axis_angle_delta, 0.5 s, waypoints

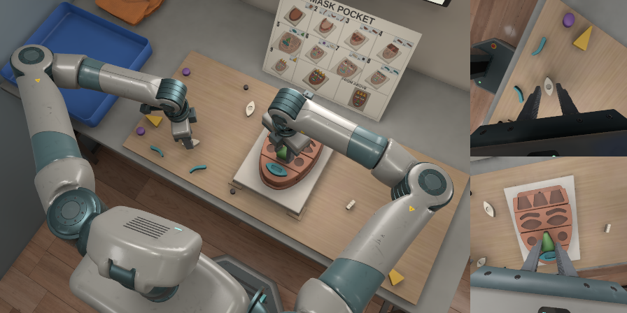R 515 -4 130, 0 0 -100, -31 -95 0, 34. L 449 291 54, 0 0 -100, 78 62 0, 40. Base. Camera 66 -211 1264, 30 26 -92, 51 -86 -8

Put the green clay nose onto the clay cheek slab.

right position: 0.0 -0.1 -1.5; rotation: -0.72 -0.16 0.67 0.1; gripper: 2.9
left position: 0.0 0.0 -1.5; rotation: -0.12 0.10 -0.99 0.5
base: 0.0 0.0 0.0
